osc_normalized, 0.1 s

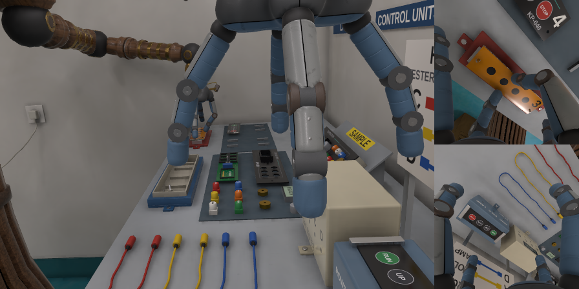R 712 -392 253, 0 0 -100, 0 100 0, 195, tips 0 -110 179, 109 0 179, 0 109 179, -109 0 179. L 471 601 40, 0 0 -100, 100 3 0, 31, tips 0 25 179, 134 0 167, 0 -26 179, -132 0 168. Base. Camera 676 -718 351, -10 96 -28, 99 8 -7

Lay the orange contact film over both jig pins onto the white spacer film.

[0.000, 0.000, 0.000, 0.000, 0.000, 0.000, -1.00, 0.000, 0.000, 0.000, 0.000, 0.000, 0.000, 0.000, 0.000, 0.000, 0.000, 0.000, 0.000, 0.000, 0.000, 0.000, 0.000, 0.000, 0.000, 0.84, 0.000, 0.008, 0.002, 0.007, 0.000, -0.005, 0.000, -0.014, -0.001, 0.000, 0.000, 0.000, 0.000, 0.000, 0.000]
